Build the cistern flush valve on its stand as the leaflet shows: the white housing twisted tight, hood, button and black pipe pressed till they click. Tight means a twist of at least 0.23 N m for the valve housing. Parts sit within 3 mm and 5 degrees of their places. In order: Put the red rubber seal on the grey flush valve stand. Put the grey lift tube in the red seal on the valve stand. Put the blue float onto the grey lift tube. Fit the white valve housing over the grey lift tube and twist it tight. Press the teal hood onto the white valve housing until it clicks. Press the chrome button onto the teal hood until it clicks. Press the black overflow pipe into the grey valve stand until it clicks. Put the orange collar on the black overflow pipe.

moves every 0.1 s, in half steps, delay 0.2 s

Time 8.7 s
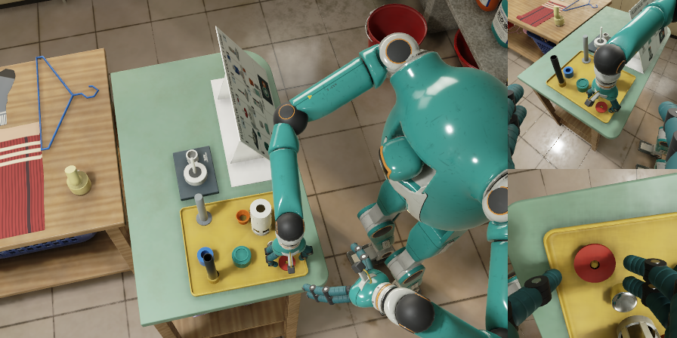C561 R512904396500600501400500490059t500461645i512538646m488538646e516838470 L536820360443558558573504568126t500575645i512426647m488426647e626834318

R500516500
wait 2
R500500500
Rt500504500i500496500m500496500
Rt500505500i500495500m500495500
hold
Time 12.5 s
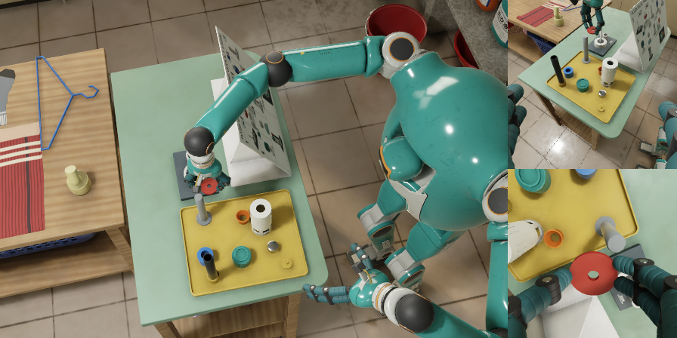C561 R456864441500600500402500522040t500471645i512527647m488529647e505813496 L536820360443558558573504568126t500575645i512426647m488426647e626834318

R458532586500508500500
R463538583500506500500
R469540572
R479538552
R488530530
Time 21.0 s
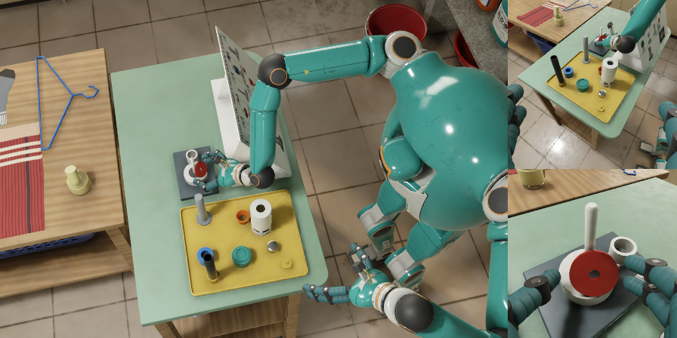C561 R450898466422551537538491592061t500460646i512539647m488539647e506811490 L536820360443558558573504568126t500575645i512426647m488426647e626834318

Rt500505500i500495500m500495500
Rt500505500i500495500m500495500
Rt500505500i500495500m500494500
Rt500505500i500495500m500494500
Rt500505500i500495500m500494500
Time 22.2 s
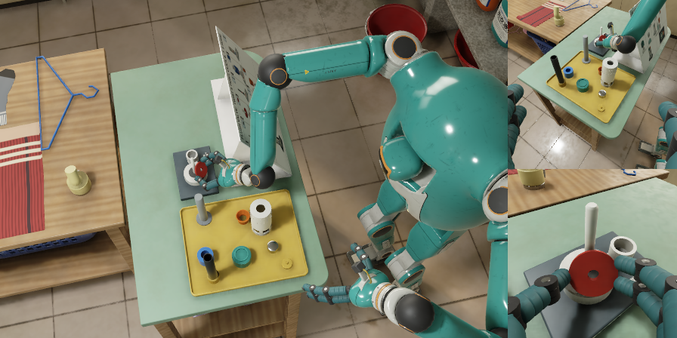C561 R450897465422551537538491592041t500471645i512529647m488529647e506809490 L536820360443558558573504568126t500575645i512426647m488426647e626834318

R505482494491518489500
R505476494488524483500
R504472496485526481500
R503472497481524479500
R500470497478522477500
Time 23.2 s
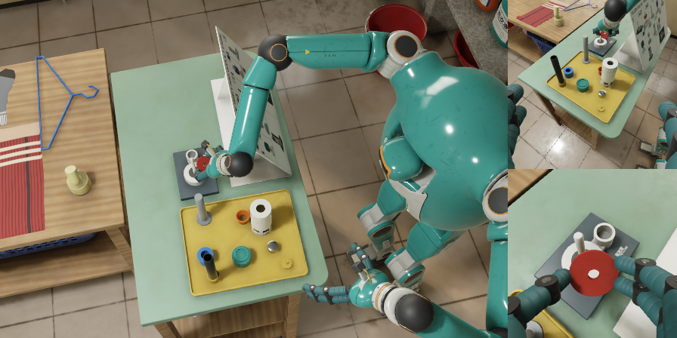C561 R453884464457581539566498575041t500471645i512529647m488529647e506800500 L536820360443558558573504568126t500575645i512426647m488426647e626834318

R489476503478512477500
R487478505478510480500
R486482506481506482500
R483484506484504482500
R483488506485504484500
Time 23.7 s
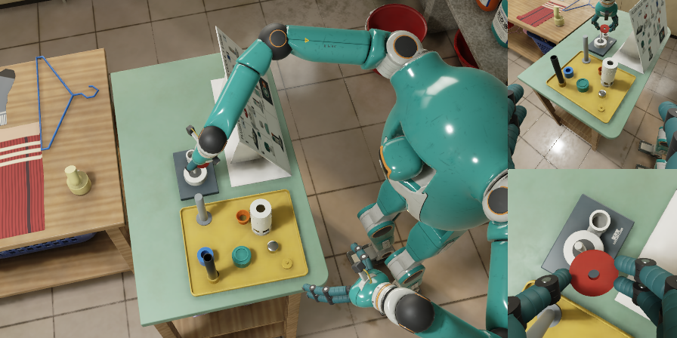C561 R451878464480595523574499568041t500471645i512529647m488529647e506800506 L536820360443558558573504568126t500575645i512426647m488426647e626834318

R483494506487502485500
R481498509487500485500
R481504509487498485500
R479512508490496488500
R482518508493496490500
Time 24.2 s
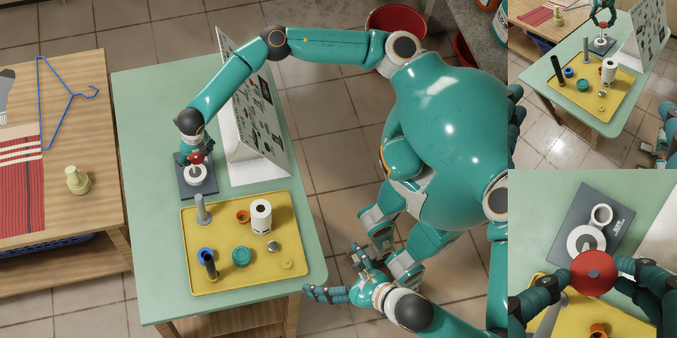C561 R446876466496599510574496567041t500471645i512529647m488529647e505804506 L536820360443558558573504568126t500575645i512426647m488426647e626834318

R490512505
R496504502500498500500
hold
hold
R500506500504500498500
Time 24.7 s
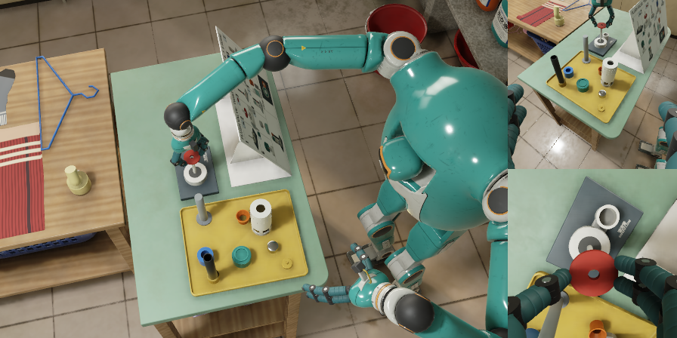C561 R443878467501600505572495569041t500471645i512529647m488529647e505808502 L536820360443558558573504568126t500575645i512426647m488426647e626834318

R499512501506500497500
R499516499
R499518501
R500528500
R500540500
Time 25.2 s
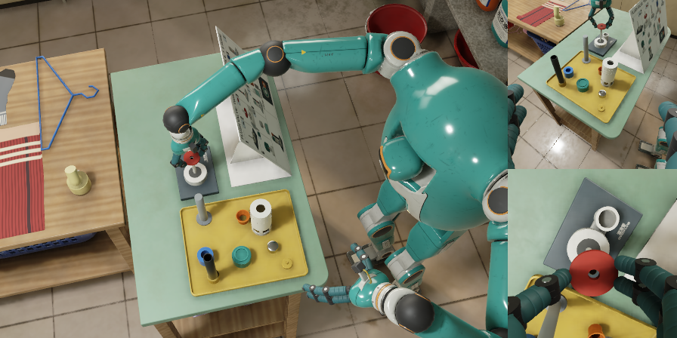C561 R443881467502600508572493569041t500471645i512529647m488529647e505811499 L536820360443558558573504568126t500575645i512426647m488426647e626834318

R499554499
R500562500
R500556500
R499542501
R500528500
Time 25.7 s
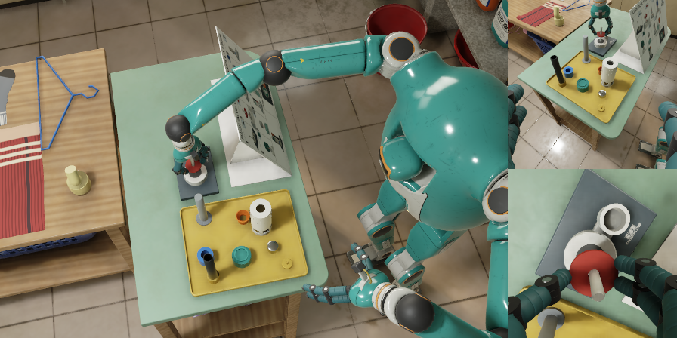C561 R443894467503600508572492569041t500471645i512529647m488529647e505819496 L536820360443558558573504568126t500575645i512426647m488426647e626834318

R500520500
hold
R500504500
hold
hold
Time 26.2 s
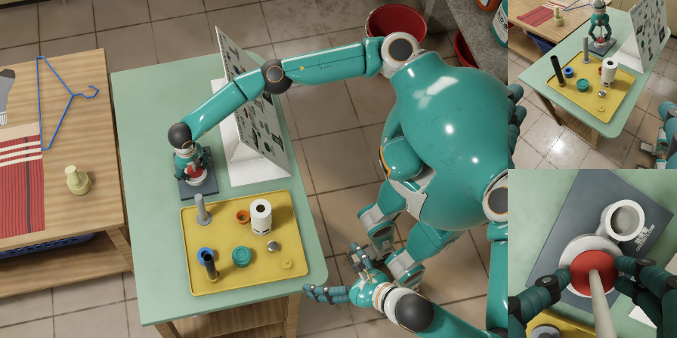C561 R443900467502600508572493569041t500471645i512529647m488529647e506823495 L536820360443558558573504568126t500575645i512426647m488426647e626834318

Rt500505499i500495499m500495499
Rt500501500i500499500m500499500
Rt500498500i500502500m500502500
Rt500497500i500503500m500503500
Rt500496500i500504500m500504500
Rt500491500i500507500m500508500
hold
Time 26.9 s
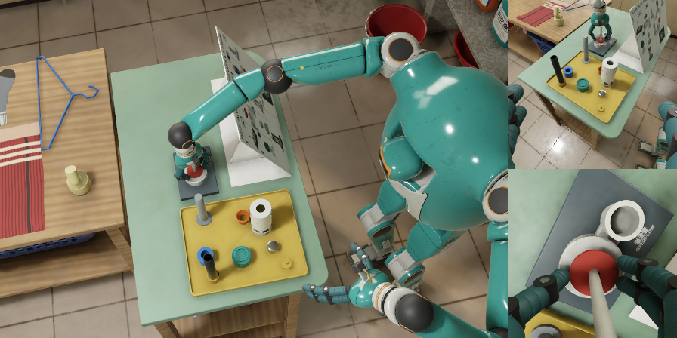C561 R443900467502600508572493569046t500468645i512532647m488532647e506823495 L536820360443558558573504568126t500575645i512426647m488426647e626834318

hold
hold
hold
R500488497
R500468497
R504442496
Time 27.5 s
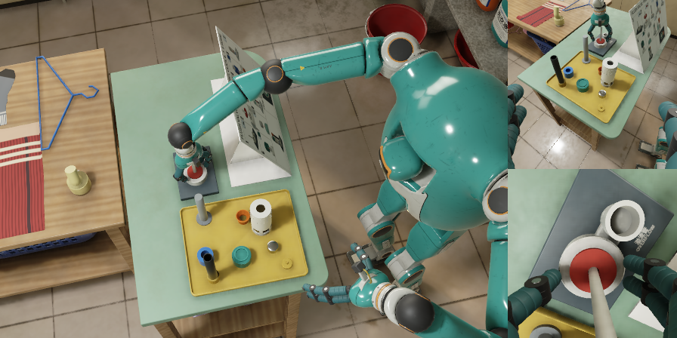C561 R443900467502600508572493569060t500461645i512538647m488538647e506822495 L536820360443558558573504568126t500575645i512426647m488426647e626834318

R514422488
R521408484
R528402479e502426524
R529406478502492504500
R529414481502480513500
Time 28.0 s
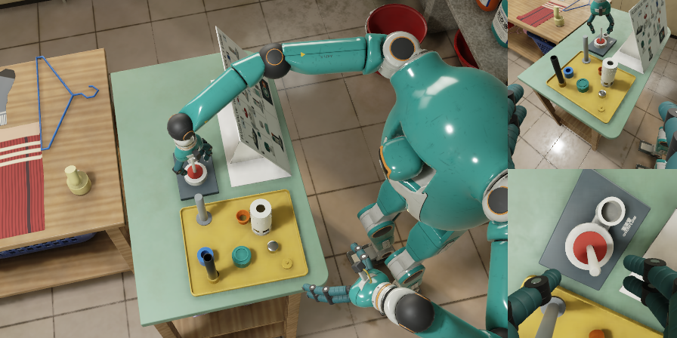C561 R446881464502600508572493569060t500461645i512538647m488538647e505806502 L536820360443558558573504568126t500575645i512426647m488426647e626834318

R528424482501472517500
R525436482502470518500
R523446481502470518500
R523450481502470518500
R523454484502468518500
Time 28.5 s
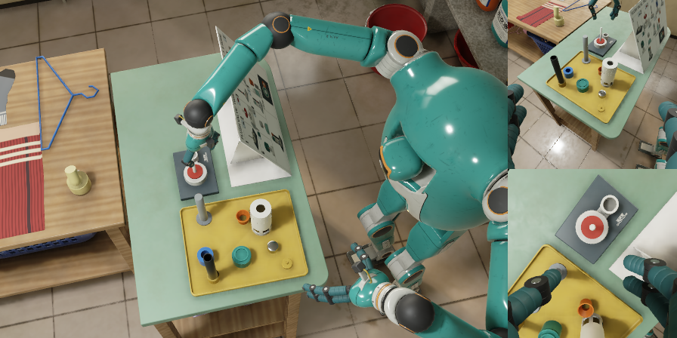C561 R453859459486599509556501583060t500461645i512538647m488538647e508791512 L536820360443558558573504568126t500575645i512426647m488426647e626834318

R525458482502468518500
R525462479502470518500
R523466478502472518500
R522474477502474518500
R522484477502476515500
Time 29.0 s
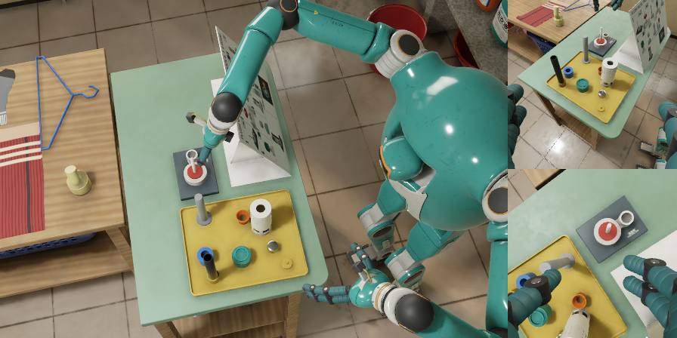C561 R459847454466594504529507596060t500461645i512538647m488538647e512783518 L536820360443558558573504568126t500575645i512426647m488426647e626834318

R520494478502478513500
R518502478500480511500
R513512477500480511500
R510522477502480513500
R508534477502476515500
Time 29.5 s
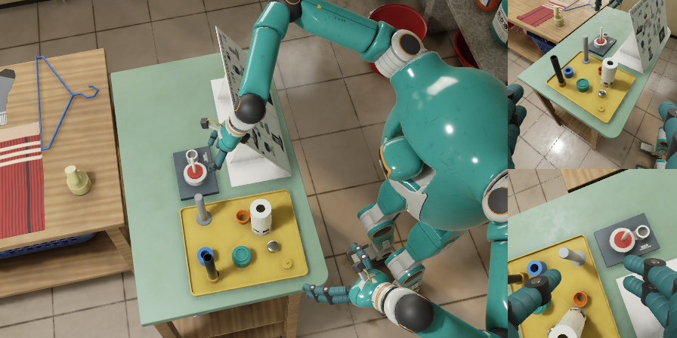C561 R464845447453588496506508599060t500461645i512538647m488538647e513782520 L536820360443558558573504568126t500575645i512426647m488426647e626834318

R506544479502472518500e496512502
R501552482501470520500
R496554480501470520500
R491562483502470518500
R485566484502470518500
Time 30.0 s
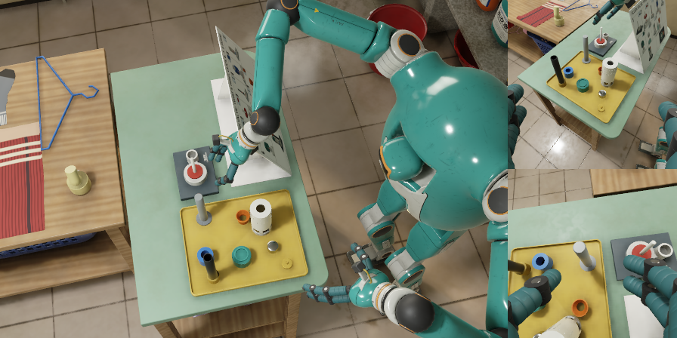C561 R465856441441579485481505598060t500461645i512538647m488538647e511787519 L536819360443558558573504568126t500575645i512426647m488426647e626834318

R484564488501476514500
R486552492499488507500
R488532495e494516489
R496514496
hold
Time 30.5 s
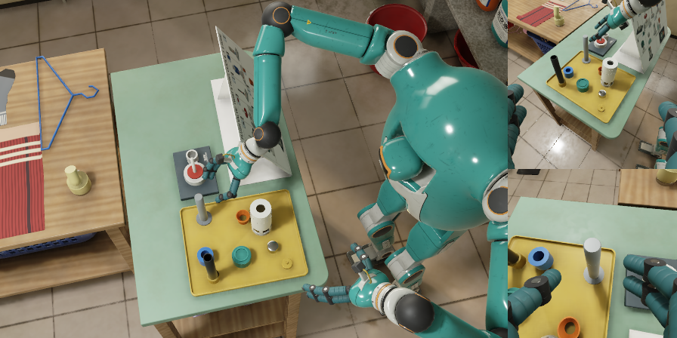C561 R461871437436572474462500592060t500461645i512538647m488538647e508796518 L536820360443558558573504568126t500575645i512426647m488426647e626834318

hold
hold
R484516496t500508500i500491500m500492500
R471532490t500502500i500498500m500498500
R471536487t500506499i500495499m500495499
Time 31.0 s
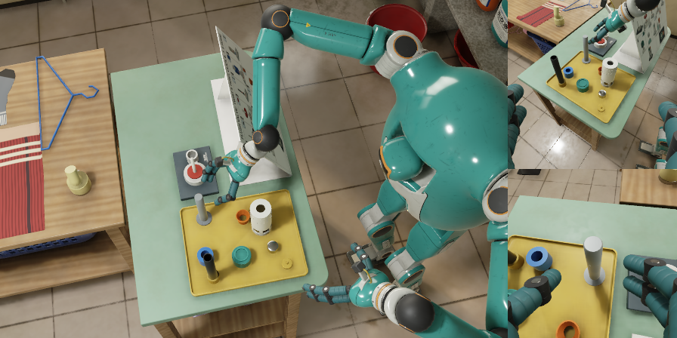C561 R460873436436572474462500593059t500462645i512537647m488538647e508797517 L536819360443558558573504568126t500575645i512426647m488426647e626834318

R473532488t500505500i500495500m500494500
R477528490m500495500
R480522492t500504501i500495500m500495500
R488512495t500502500i500498500
Rt500507499i500495499m500494499
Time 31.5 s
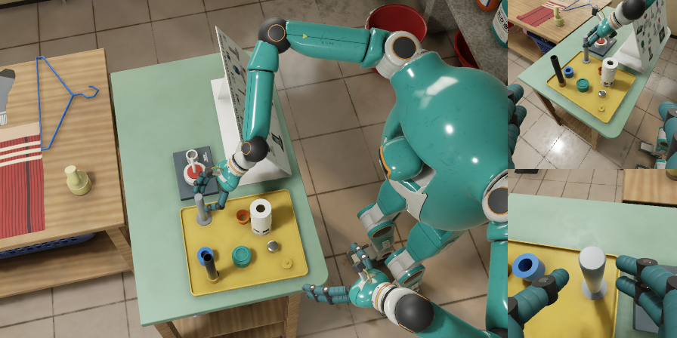C561 R452882433436572474462500592043t500469645i512529647m488530647e506803512 L536820360443558558573504568126t500575645i512426647m488426647e626834318

Rt500502500i500498500m500498500
Rt500505499i500495499m500496499
Rt500503500i500497500m500497500
Rt500504500i500496500m500495500
Rt500503501i500496501
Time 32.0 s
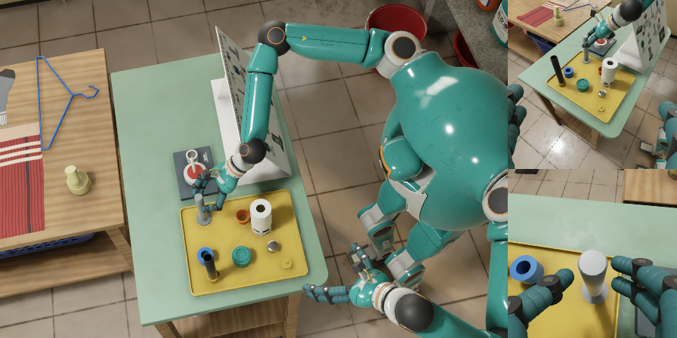C561 R452882433436572474462500593033t500475645i512525646m488525646e506804511 L536820360443558558573504568126t500575645i512426647m488426647e626834318

Rt500504500i500496500m500496500
Rt500504500i500495500m500496500
Rt500505500i500495500m500496500
Rt500504500i500495500m500496500
Rt500504500i500495500m500496500
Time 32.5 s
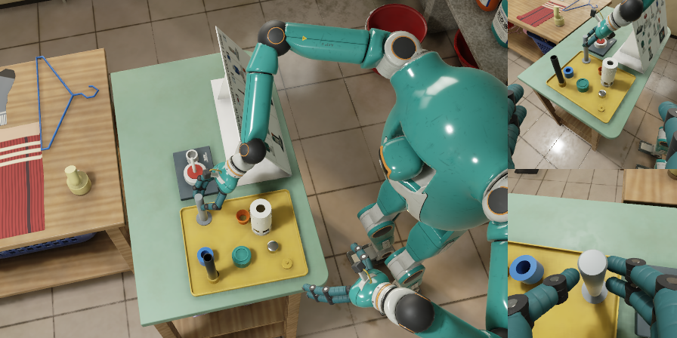C561 R452882433436572474462500593022t500480645i512519647m488519646e506804511 L536820360443558558573504568126t500575645i512426647m488426647e626834318

R500496500t500499500i500500499m500496500
R500482500i500500499m500496500
R500464500m500496500
R500452500t500502499i500499500m500501500e506466505
R500450500t500507498i500496499m500498499
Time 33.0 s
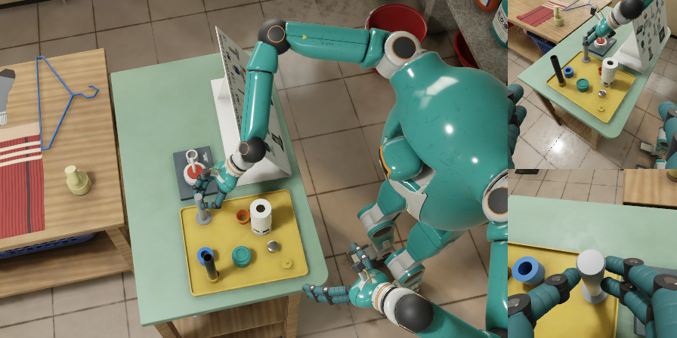C561 R452878433436572474462500592020t500480646i512518646m488515647e506802512 L536820360443558558573504568126t500575645i512426647m488426647e626834318

R500450500t500508498i500495499
R499450504500498500500t500507498m500496498
R494442521500490500500t500507498i500493498m500494498
R490438540501482499500t500508497i500492497
R489444553503472497500m500494498
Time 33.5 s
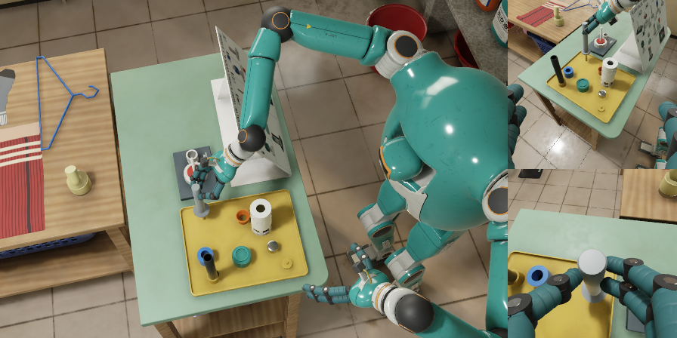C561 R452864435437572471459500591017t500482645i512518647m488514646e509793517 L536820360443558558573503568126t500575645i512426647m488426647e626834318

R487456559503464497500t500509497i500492497
R484464559503462497500m500494498
R484468559503464497500i500492498
R485470557503464497500
R484472559501464499500t500510497
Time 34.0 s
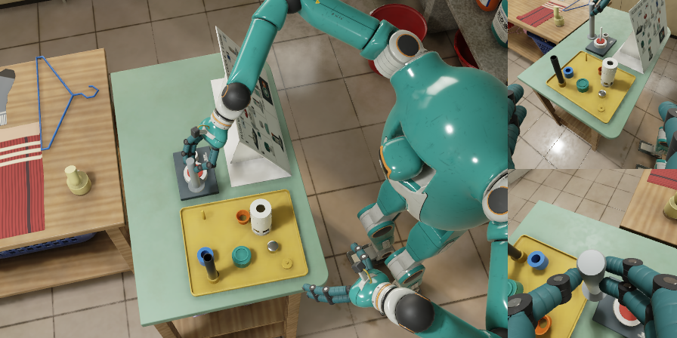C561 R448852450450574456433499574016t500482645i512517646m488514646e517787536 L536820360443558558573504568126t500575645i512426647m488426647e626834318

R483478566501464499500t500510496i500491497m500493498
R483486569503466497500t500511496i500490497
R488502554500478497500
R491516536
R498516517
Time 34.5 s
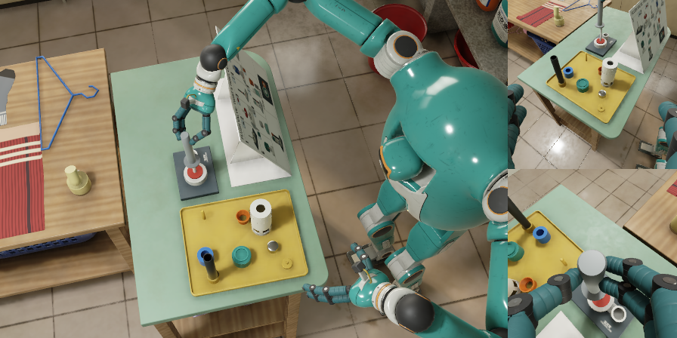C561 R444847467466575444415500552016t500483645i512517646m488514646e521792546 L536820360443558558573504568126t500575645i512426647m488426647e626834318

Ri500489496m500492497
Rt500512495
hold
R500502500
R500508503500500503500
R500516506
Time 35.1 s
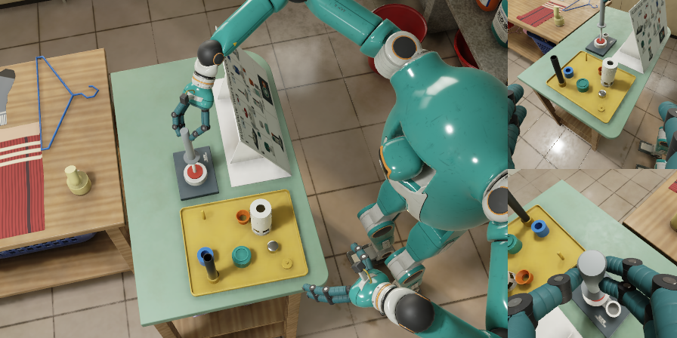C561 R444849469466575444414500552015t500483645i512517646m488513646e522793547 L536820360443558558573504568126t500575645i512426647m488426647e626834318

R499518504499500501500
R500520500
R501528499
R500538500
R500554500
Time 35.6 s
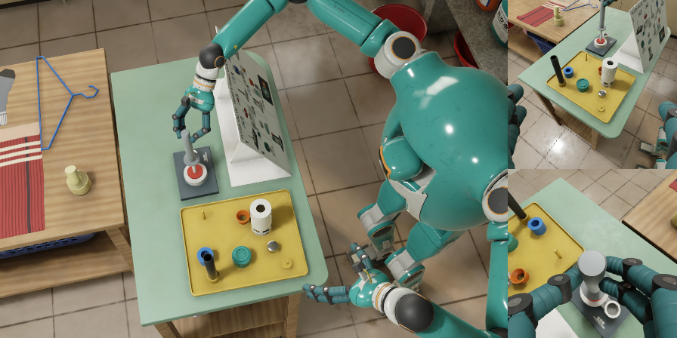C561 R444855470465575443414499552015t500483645i512517646m488513646e521795548 L536820360443558558573504568126t500575645i512426647m488426647e626834318

R500564500
R500558500
R500542500
R500528500
R500520500
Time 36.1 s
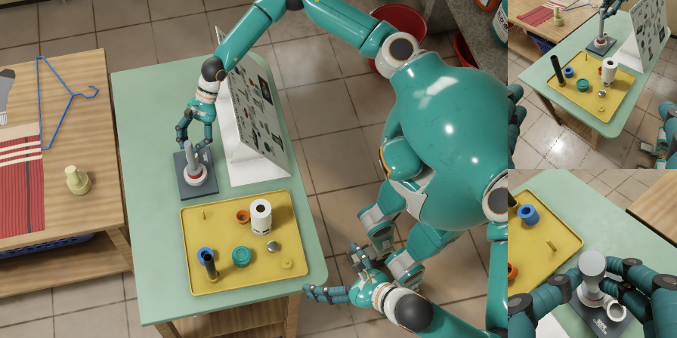C561 R444869470465575443414499552015t500483645i512517646m488513646e519800547 L536820360443558558573504568126t500575645i512426647m488426647e626834318

R500510500
hold
hold
Rt500506498i500493498m500495498
Rt500501500i500499500m500499500
Rt500499500i500501500m500501500
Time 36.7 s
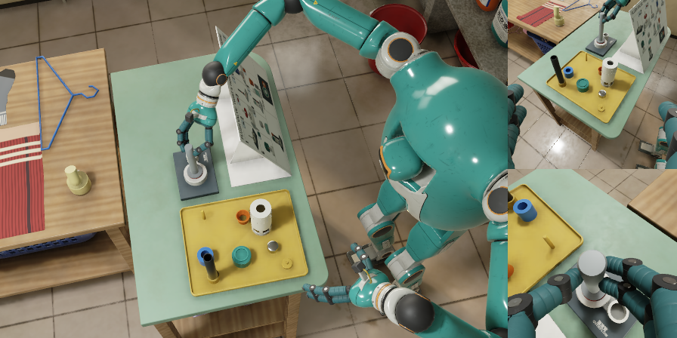C561 R444872470465575443414499552015t500483645i512517646m488513646e519802546 L536820360443558558573504568126t500575645i512426647m488426647e626834318

R500502500t500498500i500503500m500503500
R500502500t500497500i500504500m500504500
Rt500493500i500507500m500510500
Rt500484500i500514500m500518500
Rt500481500i500517500m500521500
hold
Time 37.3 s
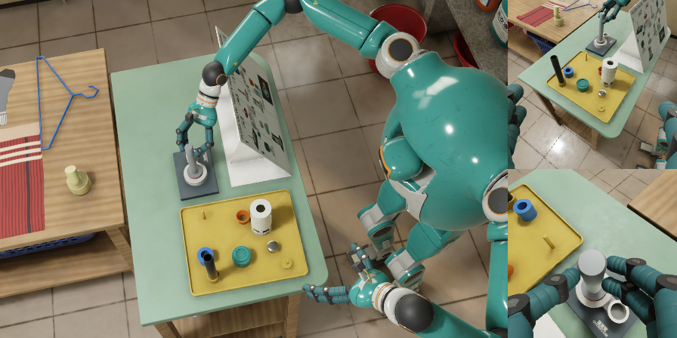C561 R444872470465575443414499552028t500477646i512523647m488520646e518802546 L536820360443558558573504568126t500575645i512426647m488426647e626834318

hold
hold
hold
R503492506
R511476518
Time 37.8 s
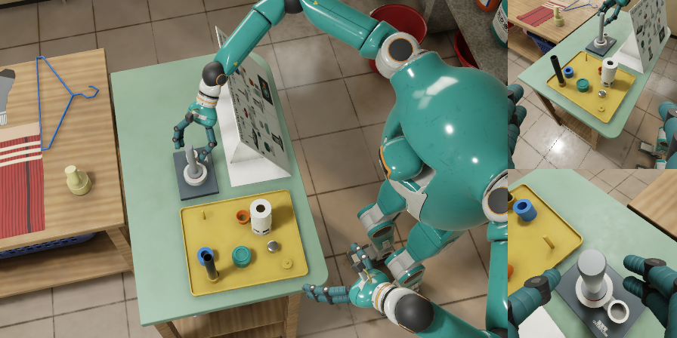C561 R444872470465575443414499552061t500460646i512538647m488538646e518802546 L536820360443558558573504568126t500575645i512426647m488426647e626834318

R516458521
R522440512
R522434491501500499500
R524442462503502497500
R527462435504502496500e489470474
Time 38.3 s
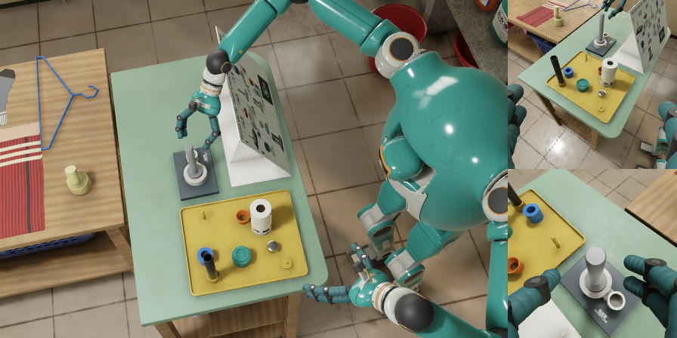C561 R448859472465575444415499552061t500460646i512538647m488539646e524796551 L536819360443558558573504568126t500575645i512426647m488426647e626834318

R529486413506502497500
R526506401506504497500
R523526399506504497500
R520542402507504496500
R516552406505506494500
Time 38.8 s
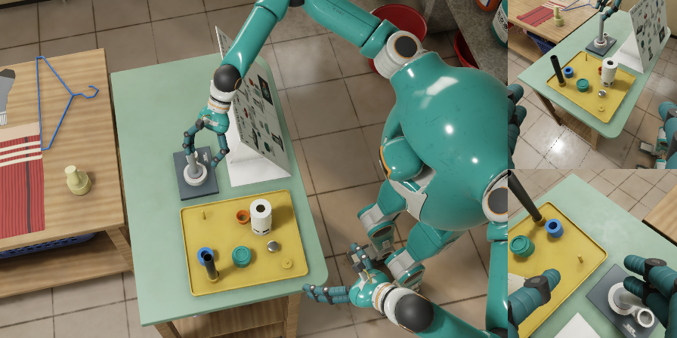C561 R456857449466579448416499554062t500460646i512538647m488539646e516791538 L536820360443558558573504568126t500575645i512426647m488426647e626834318

R512558410504506496500e465512408
R511566415506504497500
R510568419506504497500
R509576423506504497500
R503574426504504498500
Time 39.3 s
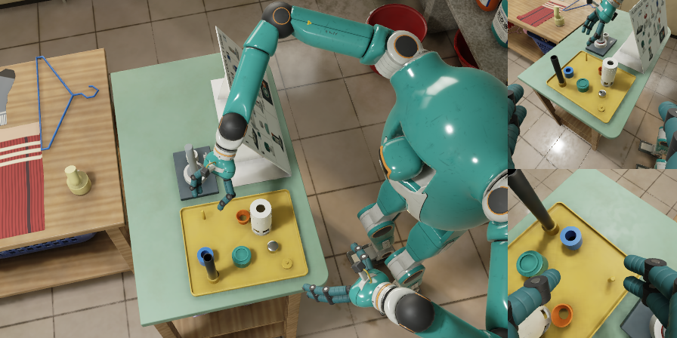C561 R459874425467583454419500558062t500460646i512538647m488539646e507796513 L536820360443558558573504568126t500575645i512426647m488426647e626834318

R500576432504504498500
R498568443
R496552461
R494532478500500500500
hold
